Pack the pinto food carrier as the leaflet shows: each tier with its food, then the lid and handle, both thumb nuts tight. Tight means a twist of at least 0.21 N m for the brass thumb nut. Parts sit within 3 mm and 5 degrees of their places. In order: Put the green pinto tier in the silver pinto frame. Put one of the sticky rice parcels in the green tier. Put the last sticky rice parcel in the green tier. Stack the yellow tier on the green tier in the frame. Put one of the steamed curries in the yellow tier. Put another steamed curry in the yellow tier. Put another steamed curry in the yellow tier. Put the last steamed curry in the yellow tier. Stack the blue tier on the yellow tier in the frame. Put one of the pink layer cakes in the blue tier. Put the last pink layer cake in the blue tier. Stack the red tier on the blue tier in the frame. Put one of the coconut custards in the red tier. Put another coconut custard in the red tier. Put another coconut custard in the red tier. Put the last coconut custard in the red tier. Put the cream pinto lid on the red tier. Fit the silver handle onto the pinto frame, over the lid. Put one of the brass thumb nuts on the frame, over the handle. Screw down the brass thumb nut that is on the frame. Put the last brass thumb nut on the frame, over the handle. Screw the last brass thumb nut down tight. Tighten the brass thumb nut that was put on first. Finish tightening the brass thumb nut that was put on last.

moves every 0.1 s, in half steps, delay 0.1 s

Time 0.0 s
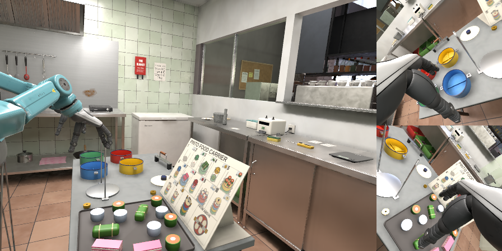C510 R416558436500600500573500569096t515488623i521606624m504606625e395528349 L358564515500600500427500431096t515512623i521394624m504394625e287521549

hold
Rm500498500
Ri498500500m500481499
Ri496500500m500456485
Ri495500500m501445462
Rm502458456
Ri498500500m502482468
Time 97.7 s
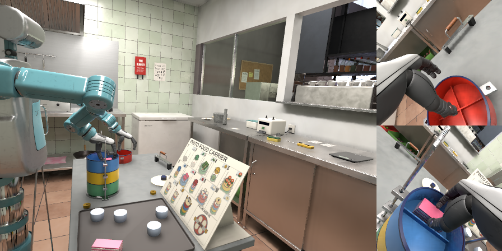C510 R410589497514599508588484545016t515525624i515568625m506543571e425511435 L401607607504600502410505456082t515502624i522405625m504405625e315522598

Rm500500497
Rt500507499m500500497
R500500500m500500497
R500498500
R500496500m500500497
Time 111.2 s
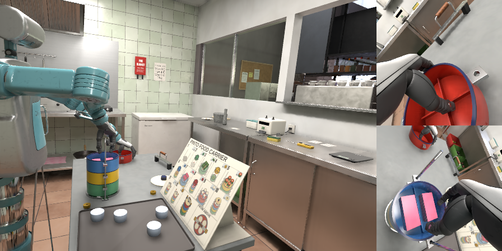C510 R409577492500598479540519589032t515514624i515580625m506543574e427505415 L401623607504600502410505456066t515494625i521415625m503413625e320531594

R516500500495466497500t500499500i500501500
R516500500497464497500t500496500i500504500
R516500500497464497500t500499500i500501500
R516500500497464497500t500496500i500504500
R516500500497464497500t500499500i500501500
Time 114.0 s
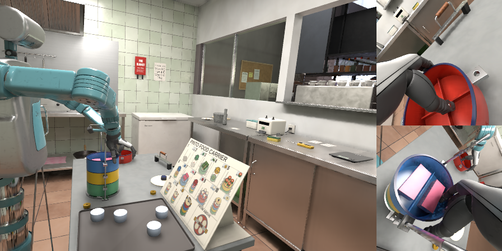C510 R419588492524595481472526592046t515505624i515589626m506543574e427507414 L401623607504600502410505456065t514494624i521415625m504413625e319532594

hold
hold
R502496501
R507492502
hold
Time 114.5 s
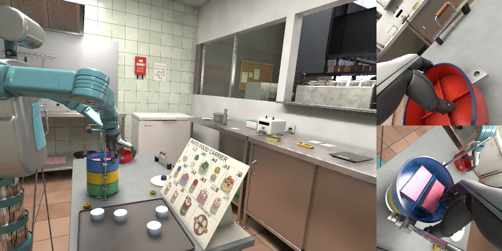C510 R418587491524595481472526592046t515505624i515589626m506543574e427507414 L401623607504600502410505456065t514494624i521415625m504413625e319532594

hold
hold
R500470500 L499472498e498476509
R500438500 L500442494
R499410498e495444489 L502416479
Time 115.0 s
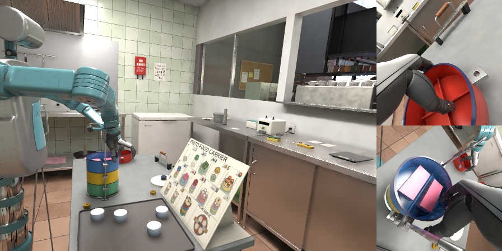C510 R419582492524595481472526592046t515505624i515589626m506543574e427503413 L401619607505600502410505456065t514494624i521415625m504413625e318527596

R498398499 L503406460500498500500
R500390500 L507402444
R503392497 L509406433498498501500
R509394487500504500500 L509410427
R520406476502508499500t500501500e484460463 L507410428499498502500e509460504
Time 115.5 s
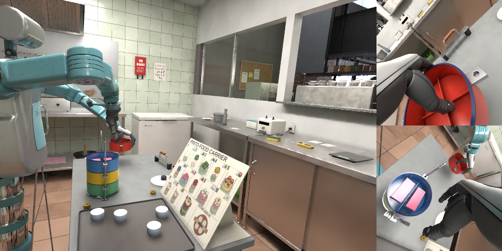C510 R420555491524595481472525593046t515505624i515589626m506543574e424489408 L403595594505600502411506455065t514494624i521415625m504413625e314517599

R539456452506512498500i500499500e484486440 L507410428501496502500
R556512433508516498500 L508410425
R562548425508518498500t500504500i500496500m500500499 L510414423
R560558425508518498500t500501500i500499500m500501500 L509418421498498501500
R557562428507518496500t500504500i500497500m500500499 L510422416498496501500
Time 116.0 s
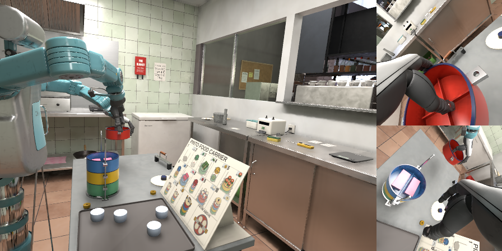C510 R432552476524596484485520597043t515507624i515587626m506543574e420493389 L405572574505600503412506453065t514494624i521415625m504413625e319508598

R558562430507516496500t500501500i500499500m500500501 L510428410501496502500e557464480
R558564430507516496500t500499500i500500499 L511436406e567464471
R559564428509518493500t500499500i500501500 L512444401501498502500e573468463
R557564428509518493500i500501500 L511454397498496501500e575470456
R556562431507518494500t500501500i500499500 L510460393
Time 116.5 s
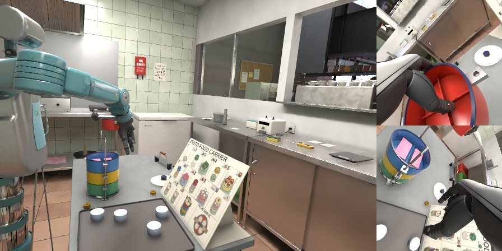C510 R446568460524596487499514599042t515507624i515586625m506543575e414502376 L407556553504600503413505450065t514494624i521415625m504413625e333502593

R556564431507518496500m500500499 L511468391501498502500
R556566431507518494500t500502500i500498500 L511478391501498502500
R558566430507518494500t500504500i500496500e488518487 L513486389500496500500
R556564431507516494500t500502500i500499500e491512490 L512492387
R556564431506518492500 L510498387500498500500e567494403
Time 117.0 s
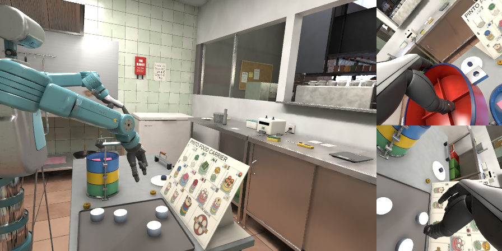C510 R463586439527596489518506598038t515510624i515583625m506543574e409509369 L411549521505600503415505447065t514494624i521415625m504413625e358497570

R556566433506518492500i500501500 L511502391e556498404
R549574443507514494500 L510504410498498501500e542504418
R537582454505512495500 L507506434e527504439
R522576473 L503504466
R509560489 L501500489500500500500
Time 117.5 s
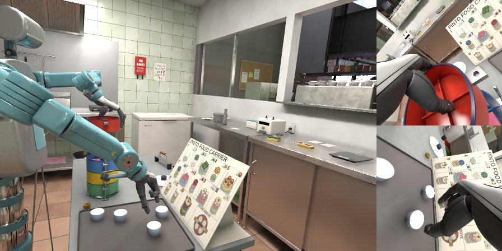C510 R475606424530595490531500595038t515510624i515584625m506543574e410518372 L413550497504600503416505446065t514494624i521415625m504413625e368497552

R502534499
R501512502
hold
R498500501
R498500501500502500500
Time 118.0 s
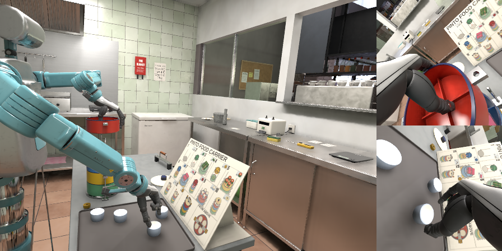C510 R476612424531595490531500595038t515510624i515584625m506543574e410521373 L413550497504600503416505446065t514494624i521415625m504413625e368497552

hold
hold
L500522500501500502500
L500546500
L500558500501500504500
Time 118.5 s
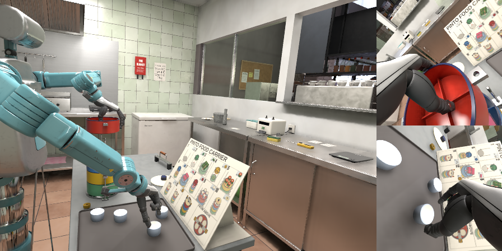C510 R475612424531595490532500595038t515510624i515584625m506543574e410521373 L413551497504600503416505446065t514494624i521415625m504413625e368498552

L500554500e503552497
L499538498e501546502
L499522498
L500514500
L498512501e499520498
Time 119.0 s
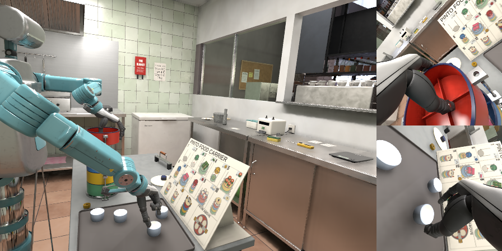C510 R475612424531595490532500595038t515510624i515584625m506543574e410521373 L413564497502600503416504446065t514494624i521415625m504413625e369509551

L500506500
L500502500
hold
hold
L500520500e498526499
